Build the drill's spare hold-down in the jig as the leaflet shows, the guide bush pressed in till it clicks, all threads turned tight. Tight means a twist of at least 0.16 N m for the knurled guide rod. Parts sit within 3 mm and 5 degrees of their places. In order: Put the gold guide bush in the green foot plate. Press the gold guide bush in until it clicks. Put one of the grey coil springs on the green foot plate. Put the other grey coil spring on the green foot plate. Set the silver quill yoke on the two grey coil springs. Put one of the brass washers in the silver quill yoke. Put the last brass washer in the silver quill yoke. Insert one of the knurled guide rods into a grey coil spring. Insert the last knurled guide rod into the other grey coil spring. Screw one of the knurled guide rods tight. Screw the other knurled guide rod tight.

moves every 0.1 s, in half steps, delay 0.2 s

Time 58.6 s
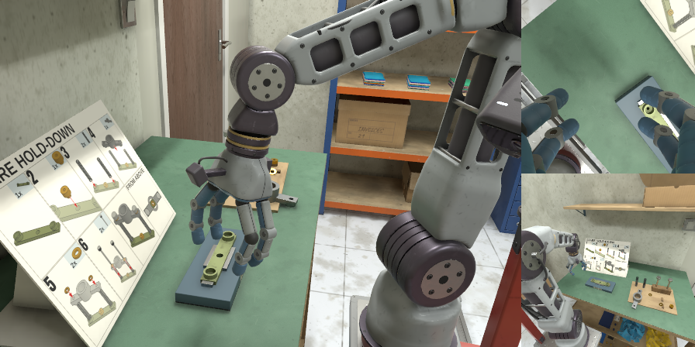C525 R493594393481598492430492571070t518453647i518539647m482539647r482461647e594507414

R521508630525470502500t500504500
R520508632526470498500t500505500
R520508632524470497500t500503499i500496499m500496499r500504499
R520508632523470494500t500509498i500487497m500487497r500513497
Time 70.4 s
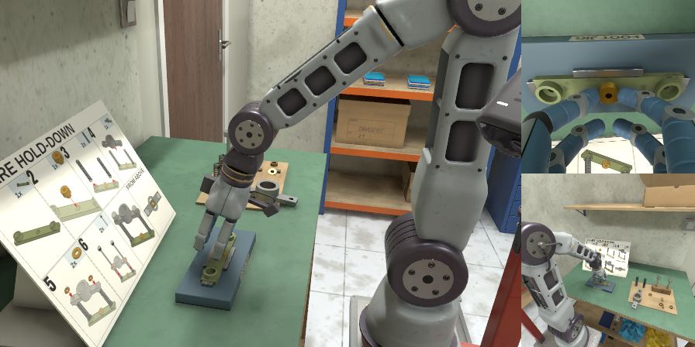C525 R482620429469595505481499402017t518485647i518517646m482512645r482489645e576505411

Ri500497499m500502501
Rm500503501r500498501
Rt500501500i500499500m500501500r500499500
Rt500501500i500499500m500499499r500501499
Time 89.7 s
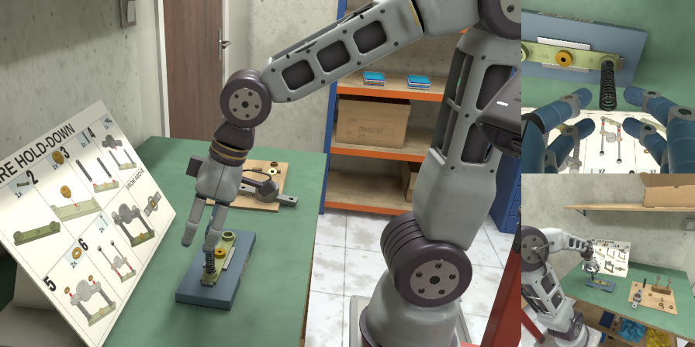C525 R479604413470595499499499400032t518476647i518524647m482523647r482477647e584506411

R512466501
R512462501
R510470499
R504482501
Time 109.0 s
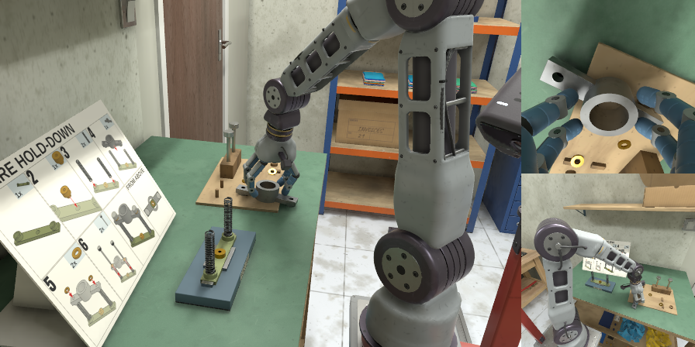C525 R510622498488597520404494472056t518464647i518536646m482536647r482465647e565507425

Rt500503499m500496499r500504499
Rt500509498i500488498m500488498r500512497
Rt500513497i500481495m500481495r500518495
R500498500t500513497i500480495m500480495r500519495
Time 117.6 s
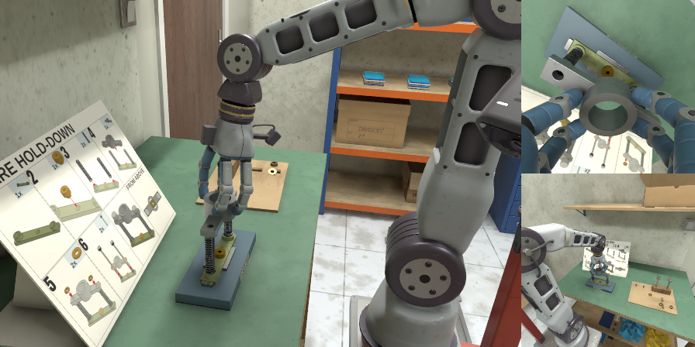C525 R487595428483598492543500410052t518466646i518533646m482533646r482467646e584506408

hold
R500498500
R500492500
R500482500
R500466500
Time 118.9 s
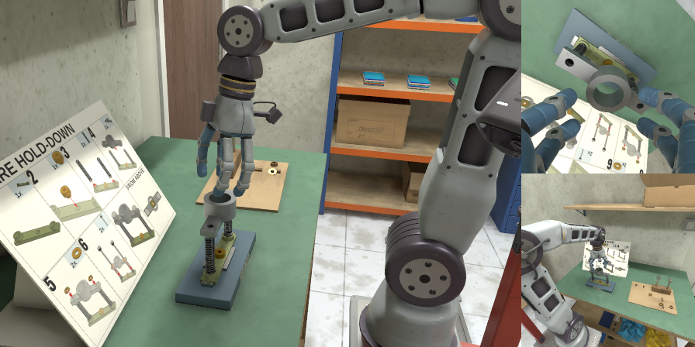C525 R487585428483598492543500410062t518461646i518539646m482539646r482461646e586506408

Rt500498501i500502501m500502501r500498501
Rt500490503i500510502m500510502r500490502
Rt500478503i500522502m500522502r500478502
Rt500474501i500529500m500530500r500471500
Rt500478498i500525498m500525498r500475498
Rt500485497
hold
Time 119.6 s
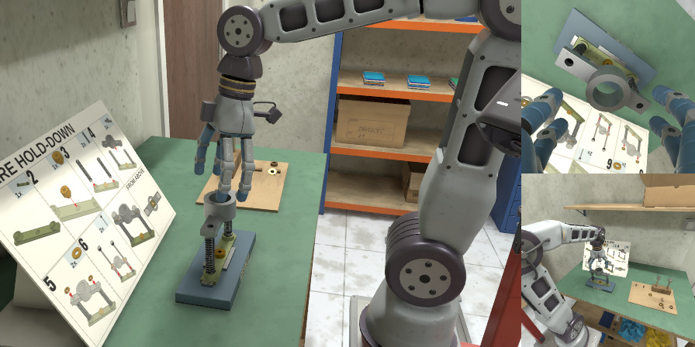C525 R487585428483598492543500410103t518440650i518559649m482559649r482441649e586506408

hold
Rm500501500
Rt500502500m500499500r500501500
R504500505500504500500t500508500i500496500m500495500r500504500
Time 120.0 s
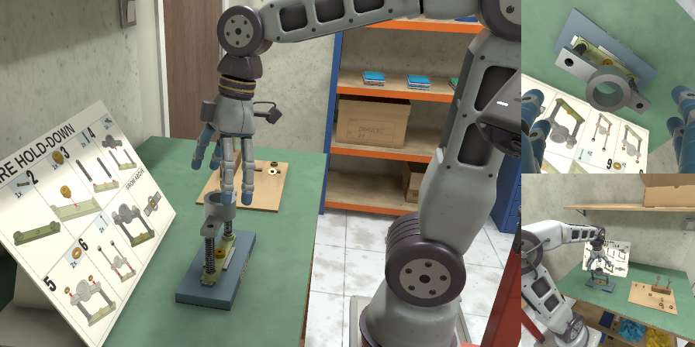C525 R487585428483598492543500410126t518426647i518574647m482573647r482426647e586506408

R508500513500510500500t500511500i500493500m500492500r500507500
R514498529502522501500t500511500i500490500m500490500r500509500
R521498543502534501500t500509500i500490500m500490500r500510500
R529498561503550502500t500506500i500490500m500490500r500511500
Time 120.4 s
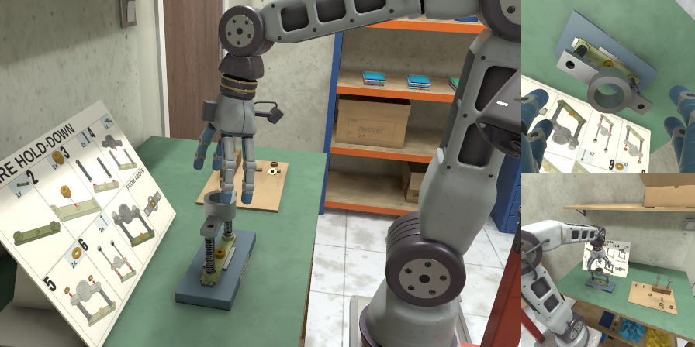C525 R487585429483598492541500409121t518433647i518570647m482568647r482431647e587506407

R532502574505564503500t500505500i500490500m500489500r500511500
R532506582506574506500t500504500i500490500m500489500r500511500
R529510579504578508500t500505500i500490500m500489500r500511500
R525510577502578511500t500506500i500490499m500489496r500511497
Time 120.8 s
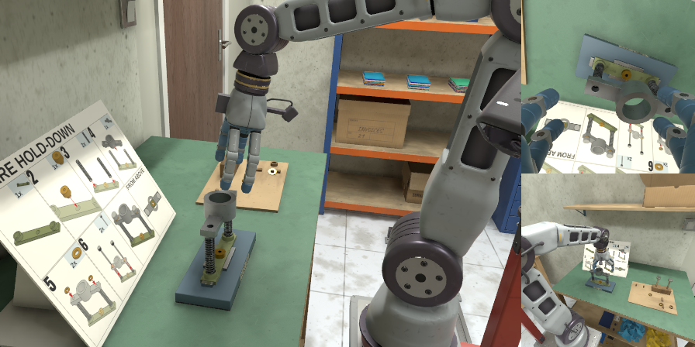C525 R492585441480598500509502400098t518443647i518557647m482556647r482444647e590506404

R522512575501578513500t500508500i500489495m500488492r500511493
R520514571496578514500t500508500i500489491m500489488r500511489
R516514569492576512500t500508496i500489487m500490487r500510486
R515516568491576511500t500508493i500490488m500490491r500510490
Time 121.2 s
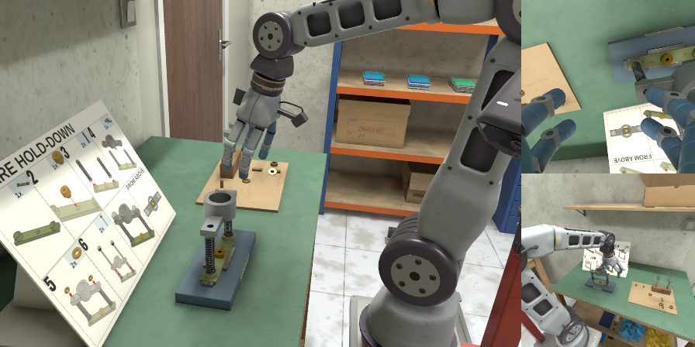C525 R498587457477596513456501410078t518450647i518544646m482541643r482458644e591507401

R513516567489576509500t500508490i500490492m500491496r500510495
R511518565488576511500t500509488i500492497m500497499r500503499
R511520565487576513500t500510491i500497499m500496500r500504500
R510520564488576514500t500509495i500497500
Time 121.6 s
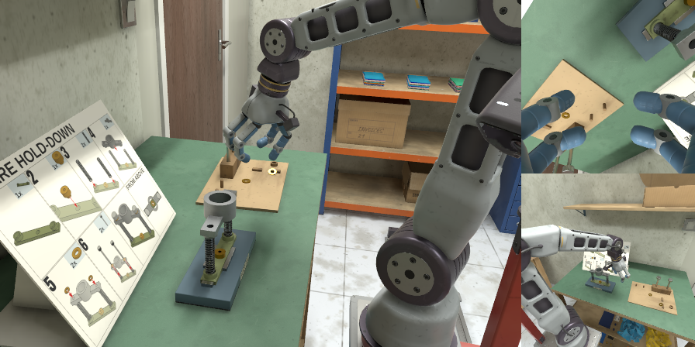C525 R501590471477596518417491445053t518461640i518530632m482528631r482471631e586506402

R509522566489576512500t500508498
R507524565488574511500t500497502i500495499m500496499r500504499
R507526565487574513500t500503500i500499500m500499500r500501500
R504526565487576508500t500502499m500501500
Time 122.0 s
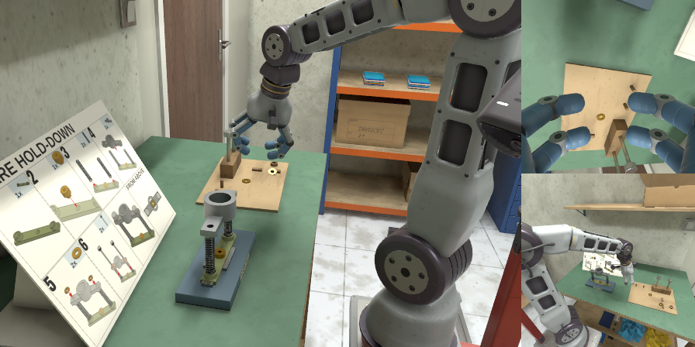C525 R503594484479596521402480496037t518473631i518525631m482525631r482475631e579505407

R503530567484576502500r500499500
R500532568481576497500m500501500
R500536568477576494500
R495542569477576492500
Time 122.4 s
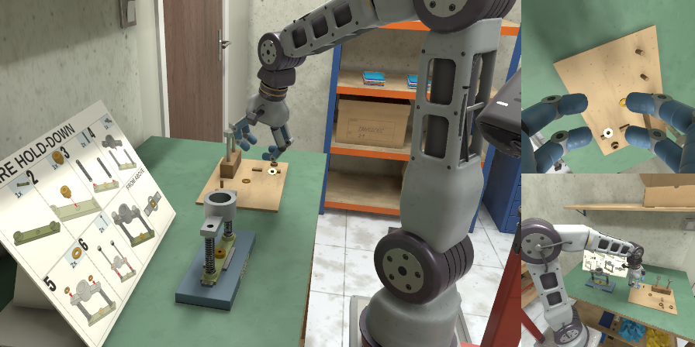C525 R504599498485597520415477547033t518475631i518524631m482524631r482476631e570506417

R493548572478576490500
R488556569482574491500
R485562562487568491500
R484556545492552494500
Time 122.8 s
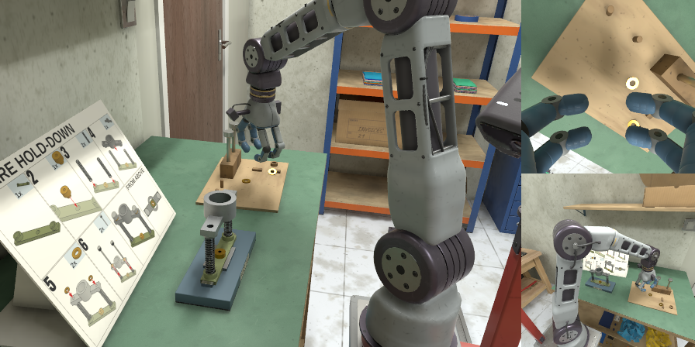C525 R503608511498600508451492587033t518475631i518524631m482525631r482475631e557510436

R485544529497536498500
R491528513499520502500
R497520505
hold
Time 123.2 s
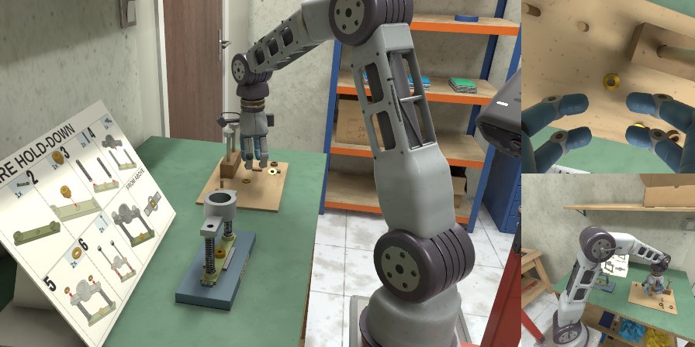C525 R501618521504600501487500599033t518475631i518524631m482525631r482475631e548517450

hold
R500500500
hold
hold
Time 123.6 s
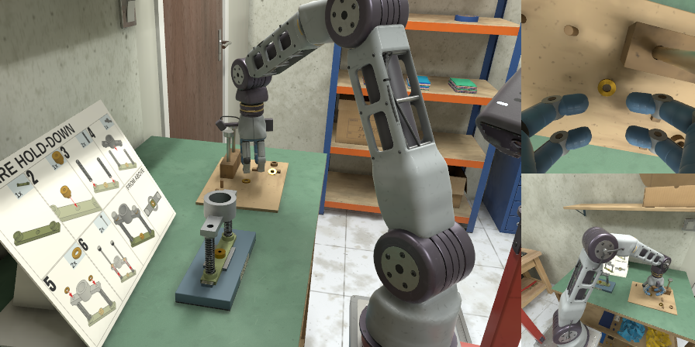C525 R500621521503600500490500599033t518475631i518524631m482525631r482475631e547517452

R501508498
R501516498
R501524498
R503526499
R503528499
R503526499
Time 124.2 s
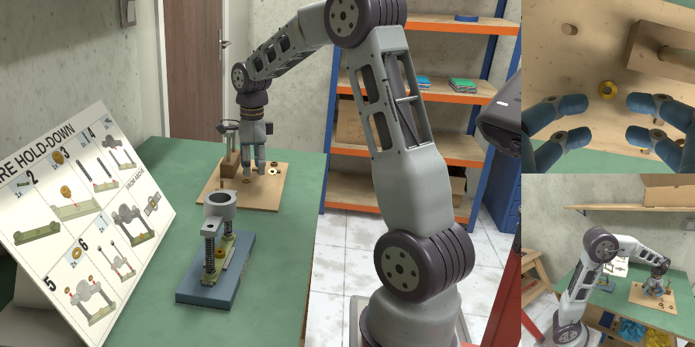C525 R500624521503600500490500599033t518475631i518524631m482525631r482475631e546518452

R500522500
R500518500
R500514500
R500510500
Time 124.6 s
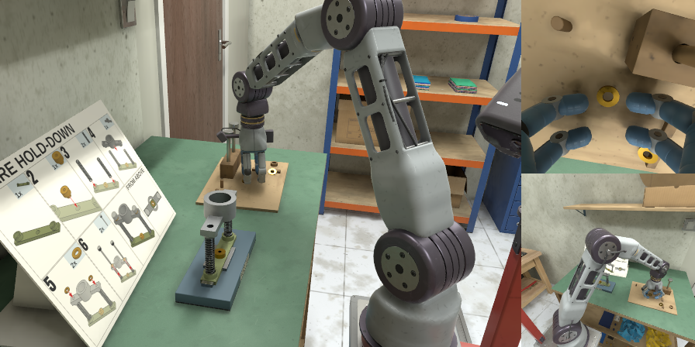C525 R501629521503600500490500599033t518475631i518524631m482525631r482475631e545519454

hold
hold
Rt500502500i500499500m500498500r500502500
Rt500505500i500495500m500495500r500505500
hold
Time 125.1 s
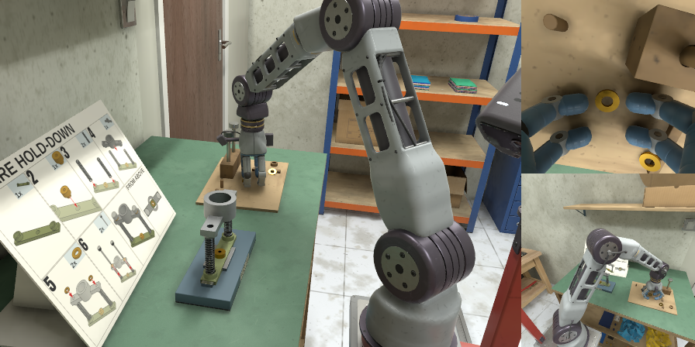C525 R501631521503600500490500599033t518475631i518524630m482525631r482475631e545520455

Rt500504500m500495500r500505500
Ri500496500m500495500r500505500
Rt500502500i500496500m500495500r500505500
Rt500503500i500496501m500495500r500505500
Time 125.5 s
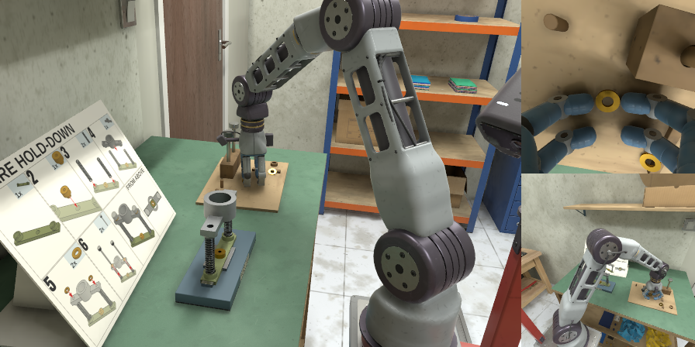C525 R501631521503600500490500599023t518480630i518519630m482519631r482481631e545520455

Rt500503500i500496501m500495500r500505500
Rt500504500i500496500m500495500r500505500
Rt500499500i500501500m500495500r500505500
Ri500501500m500495500r500505500
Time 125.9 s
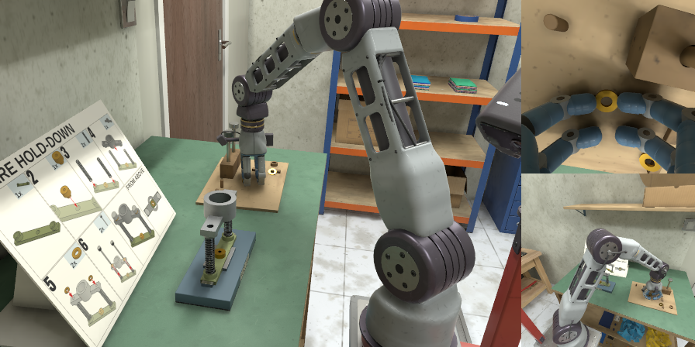C525 R501631521503600500490500599018t518482631i518516631m482513631r482487631e545520455

Rm500495500r500505500
Rt500499500m500495500r500505500
Rt500502500i500499500m500499499r500501499
Rt500505499i500495498m500496497r500504497
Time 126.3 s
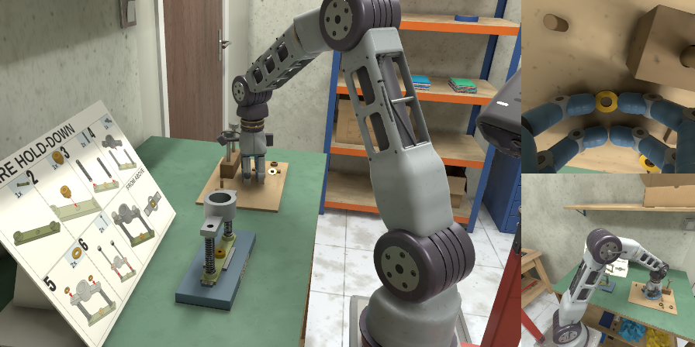C525 R501631521503600500490500599018t518482630i518516630m482508631r482492631e545520455

Rt500506499i500493498m500495497r500505497
R500500500
R500490500t500505498r500504498
R500480500
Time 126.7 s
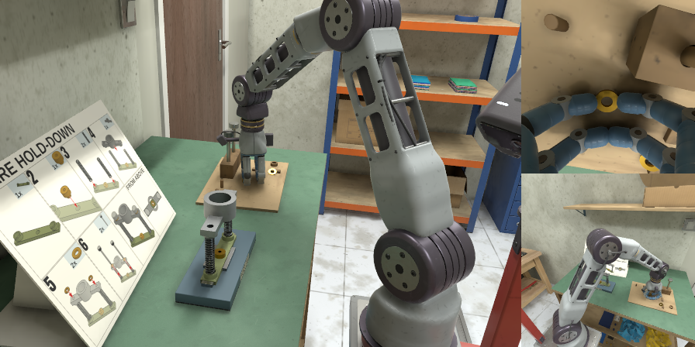C525 R501631521503600500490500599017t518483631i518516630m482506630r482494630e545519455

R500472500
R500472500
R500480500
hold
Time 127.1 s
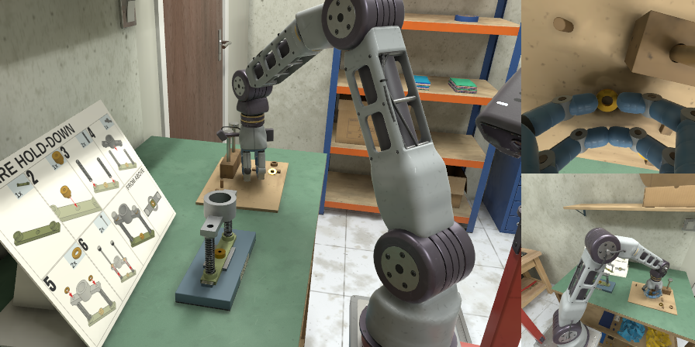C525 R501627521503600500490500599016t518484631i518516631m482506630r482494630e546519453

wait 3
R500496500
R500488500
R498476492501490498500
R496464481503478499500
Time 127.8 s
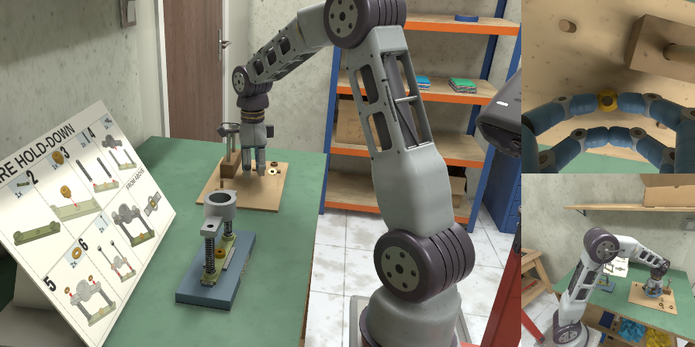C525 R501625521503600500490500599016t518484631i518516631m482506630r482494630e546518453

R491450453507456504500
R489440427509438508500
R485440408515422510500
R484446405521414512500
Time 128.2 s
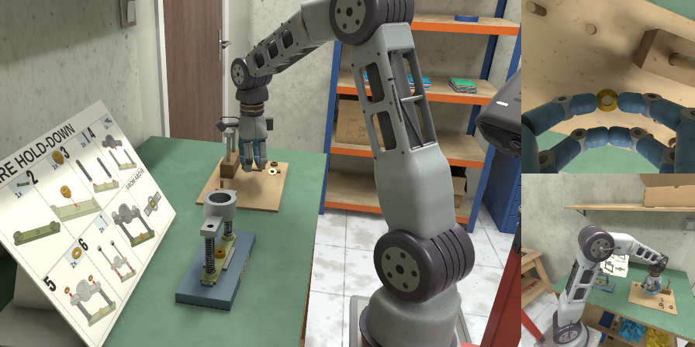C525 R500618517502600503475498597016t518484631i518516631m482506630r482494630e549515447

R484452405524412511500
R485458408525412510500
R485464411521412505500
R486466413519412501500
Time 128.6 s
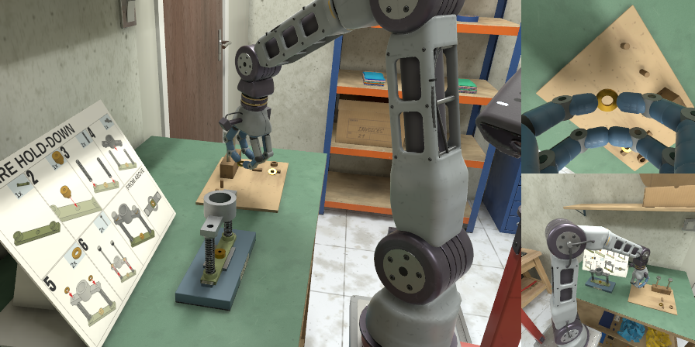C525 R497607499490598515427482566016t518484631i518516631m482506630r482494630e561507426

R484468417516412494500
R485468418516412491500
R484470420515412488500
R485472418515414488500
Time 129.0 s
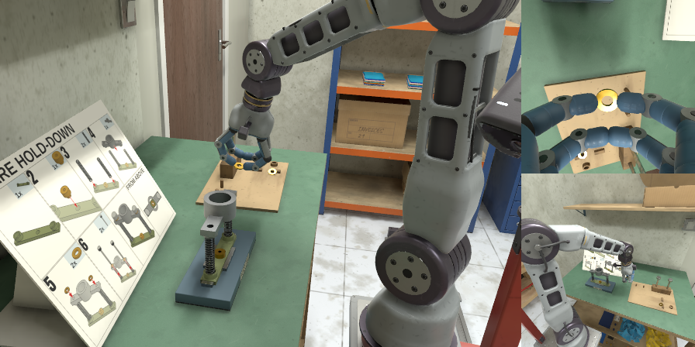C525 R493600481478596519403476510016t518484631i518516631m482506630r482494630e574505412

R484474417515414488500
R484476417515412488500
R484476417514412490500
R484478417514412490500
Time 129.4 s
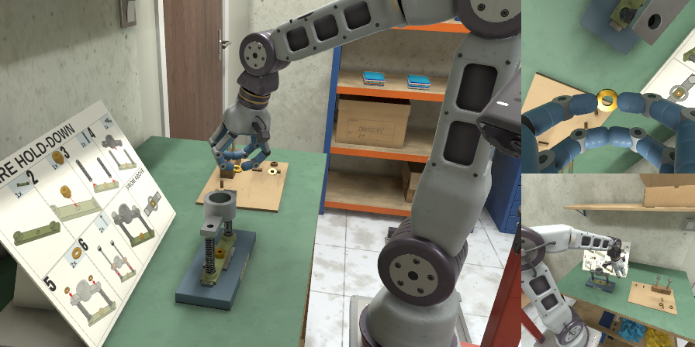C525 R490594464475596516414487450016t518484631i518516631m482506630r482494630e582505407

R483478414510412485500
R480482412505412479500
R478482408500412476500
R478486403498410474500
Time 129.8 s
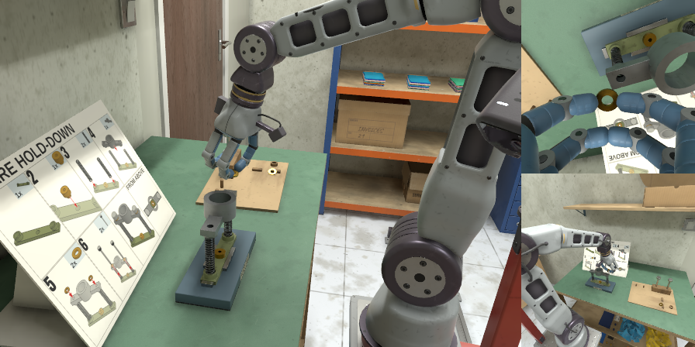C525 R487589447475596511458500409016t518484631i518516631m482506630r482494630e587506406

R477492395498410474500
R476500392497414476500
R478518401496424481500t500505498i500493496m500495497r500505497
R483536418496438485500
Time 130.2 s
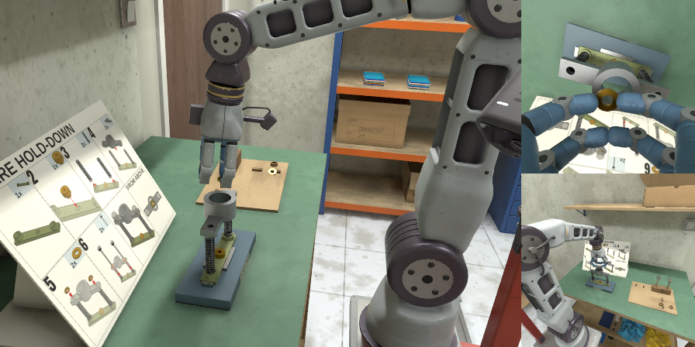C525 R483586427489599500520503402015t518484631i518515631m482506630r482494630e581505410

R489544452496458492500
R496540481497478498500
R499526497
R500516500
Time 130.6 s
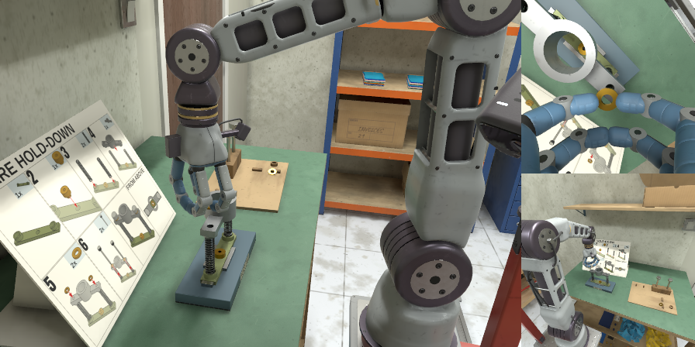C525 R480592410500600497560497420015t518484631i518515631m482506630r482494630e571505411

R500508500
hold
hold
hold
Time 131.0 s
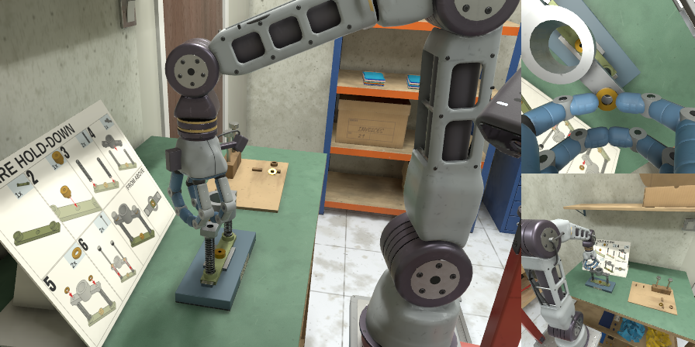C525 R480596410500600496563497422015t518484631i518515631m482506630r482494630e570505411

hold
R500502500
R503506499
R503510499
R503512499
R501514498
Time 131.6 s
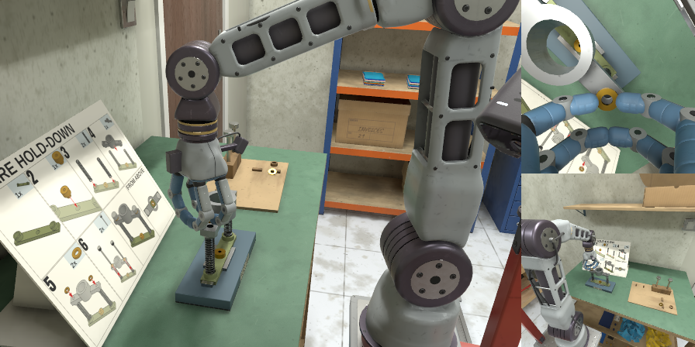C525 R480597410500600496562497422015t518484631i518515631m482506630r482494630e570505411

R501512498
hold
R500502500
R500502500
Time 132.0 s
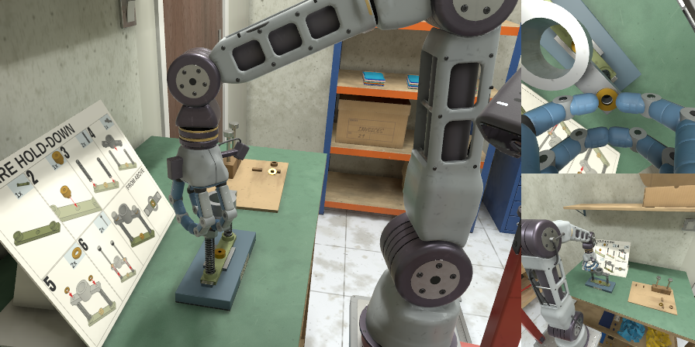C525 R480599410500600496562497422015t518484631i518515631m482506630r482494630e569505411

hold
hold
hold
Rt500504498i500495498m500496498r500504498
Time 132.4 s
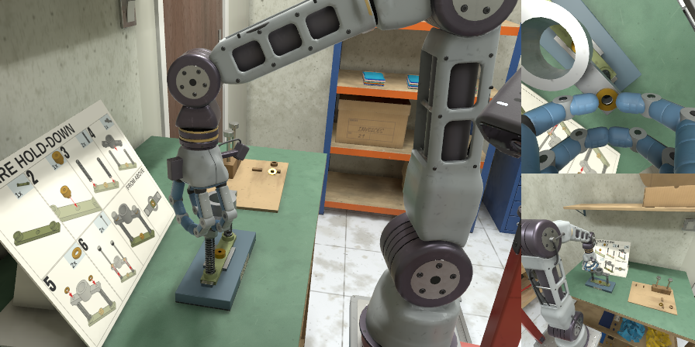C525 R480599410500600496562497422015t518484631i518515631m482506630r482494630e569505411

Rt500501499i500498499m500499499r500501499
Rt500499500i500501500m500501500r500499500
hold
Rt500498500i500502500m500501500r500499500
Rm500501500r500499500
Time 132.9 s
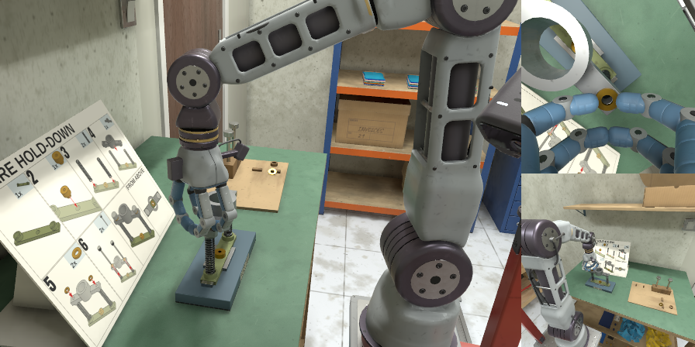C525 R480600410500600496562497422015t518484631i518515631m482507630r482493630e569505411

Rt500497500i500504500m500507500r500493500
Rt500495499i500507499m500512500r500488500
Rt500493500i500509500m500514501r500486501
Rt500496500i500506500
Rt500499500i500502500r500495500
